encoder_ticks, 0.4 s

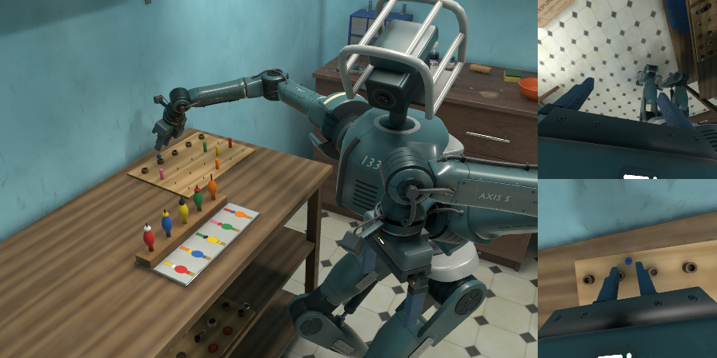R joints 105 79 -111 75 -108 64 49, 492 -653 68, 33 -37 -87, -74 -67 0, 30. L joints 25 126 1 117 133 -98 23, 270 379 281, 0 0 -100, 0 -100 0, 110. Torso joints 245. Base. Camera 611 828 822, -27 -80 -53, -94 33 -2
3242,2946,789,2896,822,2776,2607,30,2329,3486,2059,3383,3562,937,2305,110,245,0,0,2048

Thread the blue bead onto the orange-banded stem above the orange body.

3168,2894,778,2795,867,2690,2578,30,2329,3486,2059,3383,3562,937,2305,110,245,0,0,2048
